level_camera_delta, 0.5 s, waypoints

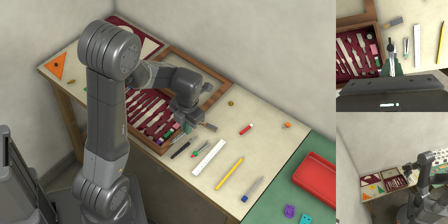R 65 1066 749, 2 100 0, 71 -2 -71, 12. Base. Camera 1148, 0 79 61, 100 0 0

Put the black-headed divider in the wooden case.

R359519628502494500488 B500500500
